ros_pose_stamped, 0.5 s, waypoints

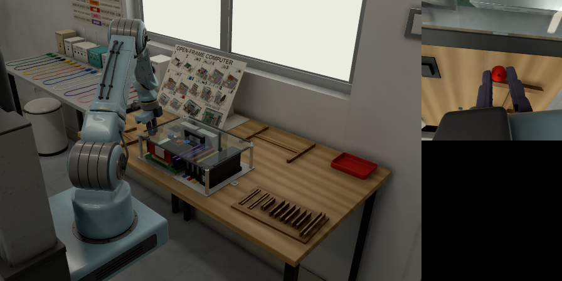R 506 353 52, 4 -13 -99, -95 -31 0, 21. Base. Camera -356 -781 742, 64 62 -46, 70 -72 0
pose: {position: {x: 0.5063, y: 0.3529, z: 0.0523}, orientation: {x: 0.806, y: -0.588, z: 0.057, w: 0.040}}
gripper: {position: 0.0210}
base: {forward: 0.0000, left: 0.0000, turn_left: 0.000}

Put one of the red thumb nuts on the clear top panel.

pose: {position: {x: 0.4421, y: 0.3186, z: 0.1323}, orientation: {x: 0.903, y: -0.424, z: 0.062, w: 0.030}}
gripper: {position: 0.0000}
base: {forward: 0.0001, left: -0.0005, turn_left: 0.000}
